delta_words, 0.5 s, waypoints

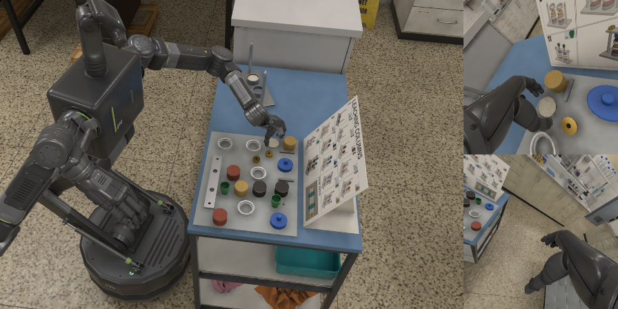R -238 857 561, 0 100 0, 95 0 -32, 96, tips 15 -12 123, 21 106 124, 4 106 125, -13 107 122, -28 104 102. L 210 1245 1155, 0 100 0, -72 0 -69, 59, tips 15 -10 125, 24 -83 125, 6 -84 125, -10 -40 66, -21 -39 59. Base. Camera 1283, 3 76 65, 100 -3 0

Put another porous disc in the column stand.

R right 0 tipaway 0 L down 17 tipaway 0 close 9t500495500i500506500m500505500r500499500l500500499 B500500500
